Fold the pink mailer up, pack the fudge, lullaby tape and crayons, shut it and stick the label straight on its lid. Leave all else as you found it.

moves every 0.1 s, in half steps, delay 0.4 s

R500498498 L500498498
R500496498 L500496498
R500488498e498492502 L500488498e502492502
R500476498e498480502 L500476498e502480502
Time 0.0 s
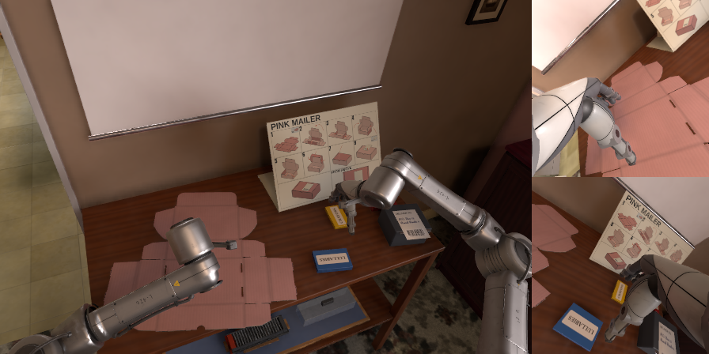C543 R568704435500600500479500598104t509490633i525612635m507613635r489613631e652679381 L472708400500600500520500402104t509510633i525388635m506387635r489387631e412690322

R501466496e498470502 L500464498e502468502
R501458496e498462502 L503458496e502462502
R500448498e496454501 L500448498e504454503
R500440498e496448501 L500440498e503450505
R500444498e496452501 L500442498e503452505
R500452498e496458501 L500452498e504458503
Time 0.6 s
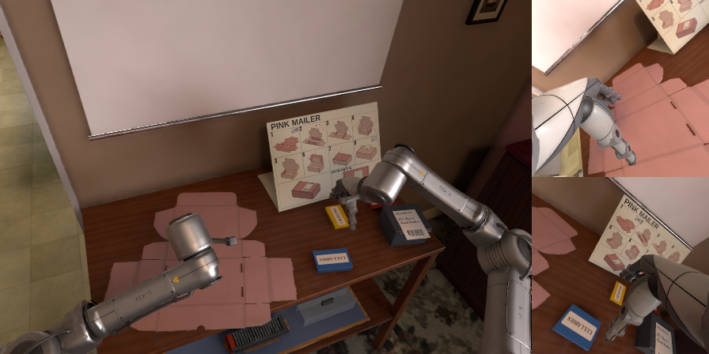C543 R568700435500600500479500598104t509490633i525612635m507613635r489613631e652675381 L472704400500600500520500402104t509510633i525388635m506387635r489387631e412686322

R502464498e498468502 L500464498e502466502
R502462498e498466502 L500462498e502464502
R500458498e498464502 L502460498e502462502
R500456498e495460503 L502458498e504462503
R500456498e498460502 L500456498e502460502
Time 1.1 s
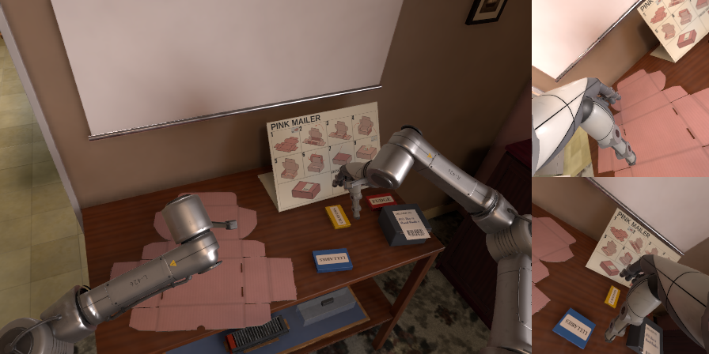C543 R568687434500600500479500598104t509490633i525612635m507613635r489613631e652662381 L472691399500600500520500402104t509510633i525388635m506387635r489387631e412674323

R500454498e498458502 L500452498e502458502
R500452498e498456502 L501452496e502456502
R500450498e496454501 L501450496e504456503
R500456498e495460503 L500458498e502460502
R500456498e495460503 L500456498e503458505
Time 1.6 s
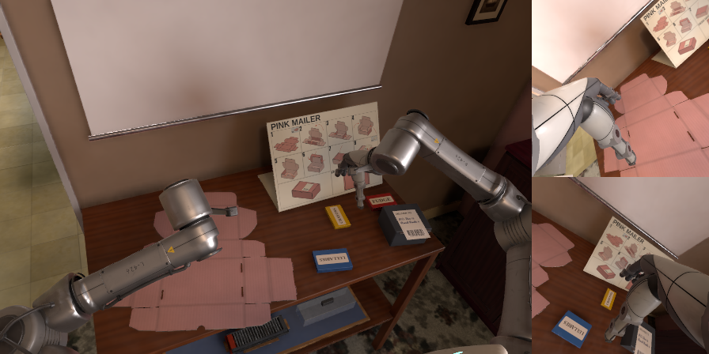C543 R568677435500600500479500598104t509490633i525612635m507613635r489613631e652652381 L472681400500600500520500402104t509510633i525388635m506387635r489387631e412663322

R500454498e498458502 L500452498e502456502
R501452496e498456502 L500450498e502456502
R501452496e498456502 L500452498e502458502
R500452498e498456502 L500454498e502456502
R500454498e498456502 L500454498e502456502
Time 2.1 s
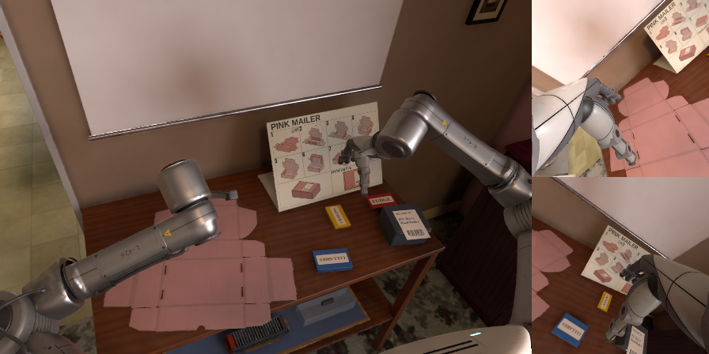C543 R568665435500600500479500598104t509490633i525612635m507613635r489613631e652641381 L472669400500600500520500402104t509510633i525388635m506387635r489387631e412652322

R500460498e498460502 L502460498e502460502
R502468498e498468502 L503468496e502468502
R502480498e498482502 L501480496e502482502
Le502496502
hold
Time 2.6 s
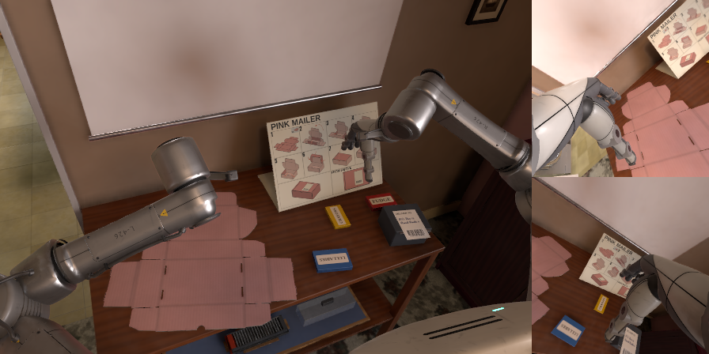C543 R568653435500600500479500598104t509490633i525612635m507613635r489613631e652629381 L472657400500600500520500402104t509510633i525388635m506387635r489387631e412640322

hold
hold
R501496496
B501500501
B508498506
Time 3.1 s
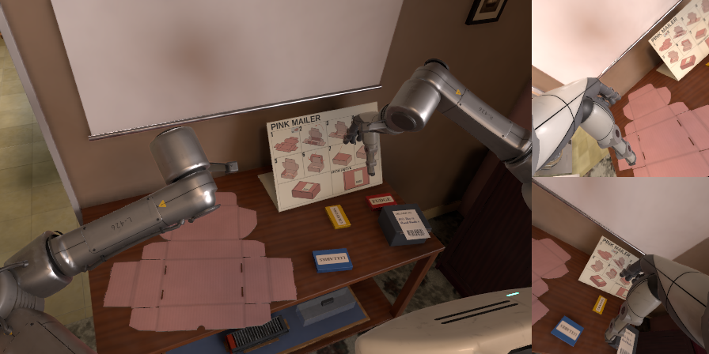C543 R568649435500600500479500598104t509490633i525612635m507613635r489613631e652624381 L472653399500600500520500402104t509510633i525388635m506387635r489387631e412635322

B519495515
B531491525
B539489532
B543489535
L502498498 B542489534
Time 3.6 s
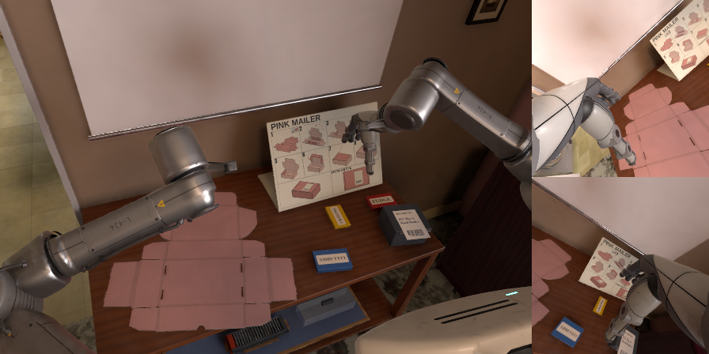C543 R567648436500600500478500598104t509490633i525612635m507613635r489613631e651624382 L471652400500600500521500402104t509510633i525388635m506387635r489387631e411635322

B535491530
B525493521
B512497511
hold
hold
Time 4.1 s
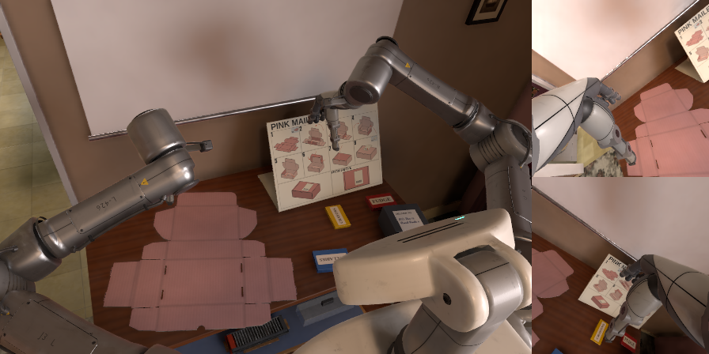C543 R547650459500600500467500595104t509490633i525612635m507613635r489613631e638624411 L456654412500600499532499405104t509510633i525388635m506387635r489387631e406635326

hold
hold
hold
hold
hold
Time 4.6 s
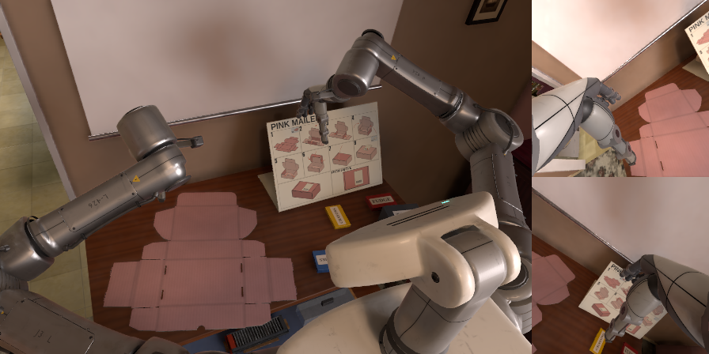C543 R542648461500600500465500594104t509490633i525612635m507613635r489613631e633624421 L452652412500600500535500406104t509510633i525388635m506387635r489387631e404635327

hold
R501498496
R495502495497500504500
R486508488492498511500 L500500500
R474514475487496518500e502516500
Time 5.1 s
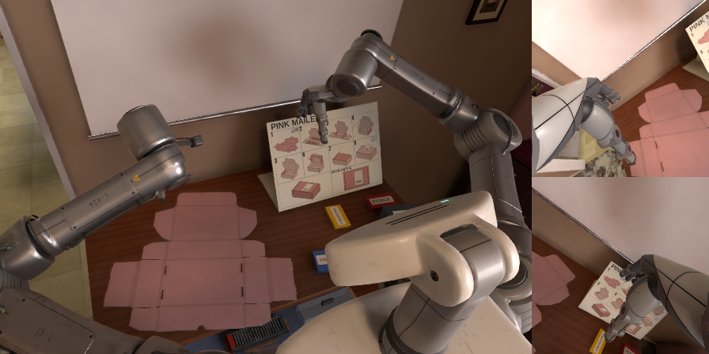C543 R542649462500600500465500594104t509490633i525612635m507613635r489613631e633624421 L452653413500600500535500406104t509510633i525388635m506387635r489387631e404635327

R461516463479494527500e502520500
R451514454472494538500e504532501
R442510444464496547500e510546500
R438502435455498555500e513550496
R436486433445502564500e513556494
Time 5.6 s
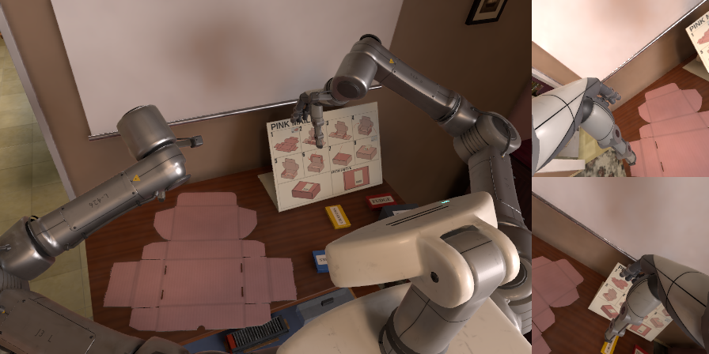C543 R537651459491599493463503593104t509490633i525612635m507613635r489613631e633626421 L452653413500600500535500406104t509510633i525388635m506387635r489387631e404635327

R439464437434508572500e518562491
R447444451422516579500e520570487
R462422472412524583500e521574483
R479408495399530583500e522578479
R492406513382534580500e518574479
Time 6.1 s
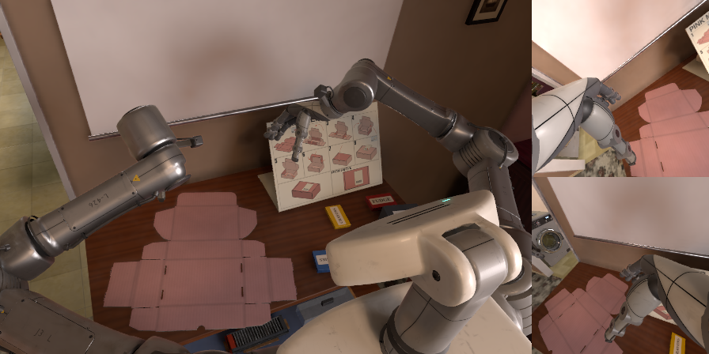C543 R520650443450576459456518588104t509490633i525612635m507613635r489613631e636635420 L452653413500600500535500406104t509510633i525388635m506387635r489387631e404635327

R498416522362534577500e511572480
R500438522347528568500e501568482
R500470522340518559500e492564485
R500504522336510552500
R502542525333508546500
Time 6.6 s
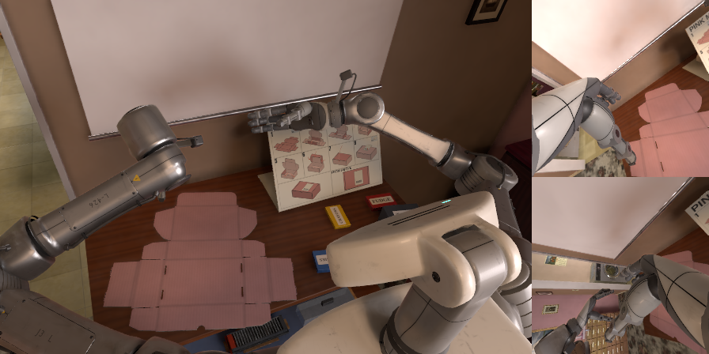C543 R511629438415492448452551571104t509490633i525612635m507613635r489613631e642651416 L452653413500600500535500406104t509510633i525388635m506387635r489387631e404635327

R501576520333508540500
R500608510336508534500e489552482
R499632492339510529500e491548482
R501648470344514523500e493544483
R503658446350518514500e493540483
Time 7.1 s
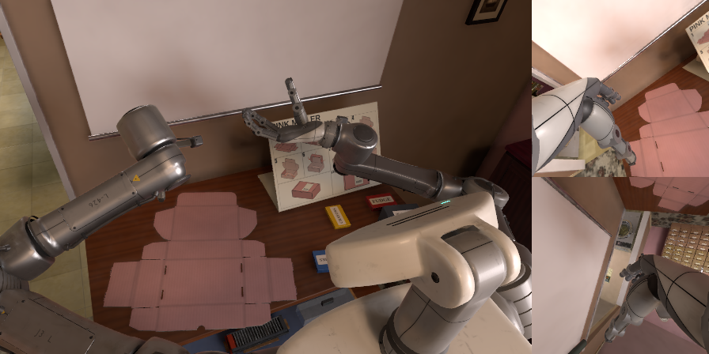C543 R512624450438434543422559479104t509490633i525612635m506613635r489613631e642665412 L452653413500600500535500406104t509510633i525388635m506387635r489387631e404635327

R506656424361522508500e495538483
R511648407372524502500e494532485
R519636398383524495500e496528485
R524618392396524491500e496524485
R527600393409524487500e496520487
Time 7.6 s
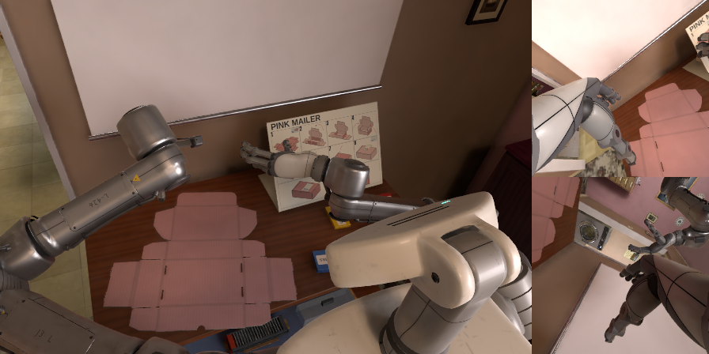C543 R513663445455524586411483458104t509490633i525612635m506613635r489613631e640678407 L452653413500600500535500406104t509510633i525388635m506387635r489387631e404635327

R529580397424524484500e495518491
R529564407438520484500e495514491
R527548421450516484500e497510493
R522536439462514486500e497508495
R517522456473510490500e496504499
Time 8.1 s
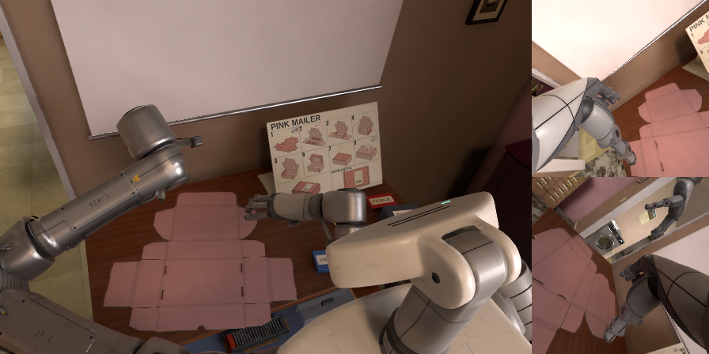C543 R518698417473589537405468506104t509490633i525612635m506613635r489613631e640686402 L452653413500600500535500406104t509510633i525388635m506387635r489387631e404635327

R510512473485506493500
R506504489492502497500
R501500496
hold
R500498498
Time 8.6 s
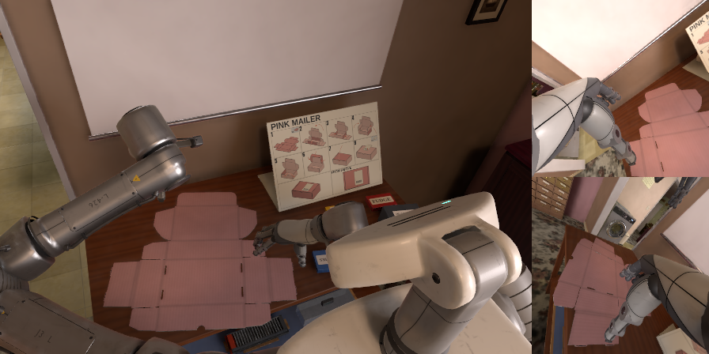C543 R524709399486599506405485528104t509490633i525612635m506613635r489613631e639690400 L452653413500600500535500406104t509510633i525388635m506387635r489387631e404635327

hold
hold
hold
R503496496
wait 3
Lm500501500
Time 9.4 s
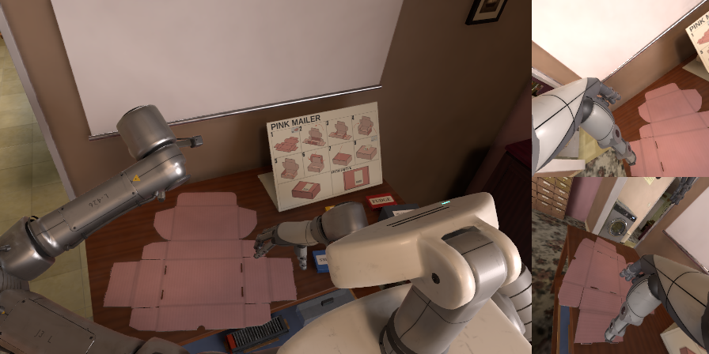C543 R524710399487599504405486528104t509490633i525612635m506613635r489613631e639690400 L452653413500600500535500406104t509510633i525388635m506387635r489387631e404635327

Li498500500m499513501r500507501
Li495500500m499546486r499535497
Li493500500m499557464r500564471
Li494500500m501544452r500557450
Li498500500m501519465r503528448
Li498500500m501505486
Li499500500m500502493
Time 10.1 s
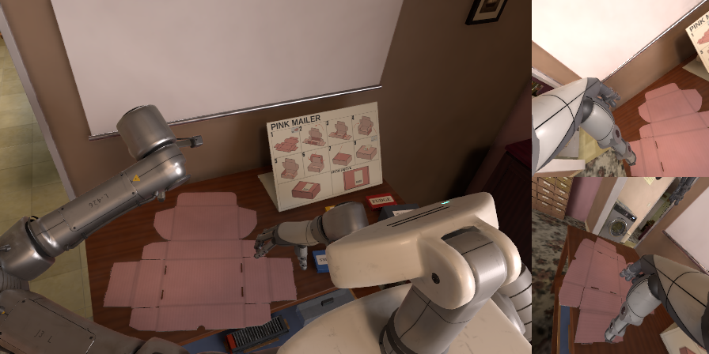C543 R525709398487599504405486528104t509490633i525612635m506613635r489613631e639690400 L452653413500600500535500406096t509510633i522388635m506409634r488401632e404635327

Lm500500495r500500497
Rm500499500
Ri498500500m499487501r500493501
Ri495500500m499454486r499465497
Ri493500500m499443464r499436471
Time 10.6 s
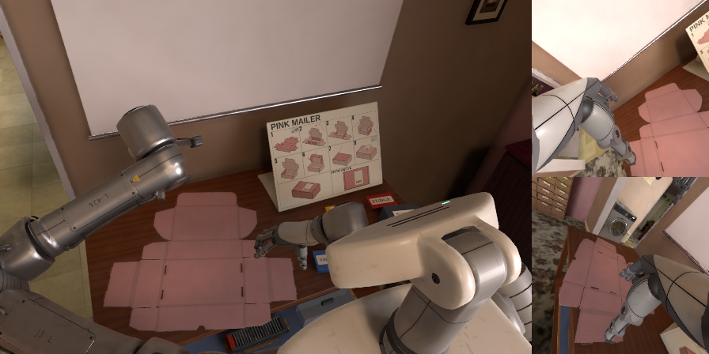C543 R525709398487599504405486528104t509490633i525612635m506613635r489613631e639690400 L452653413500600500535500406073t509510633i517388634m506453585r489457573e404635327

Ri494500499m501456452r500444448
Ri497500500m501481465r500472448
Ri498502499m501495486r501494474
Rm500498493r501499493
Rm500500495r501500496
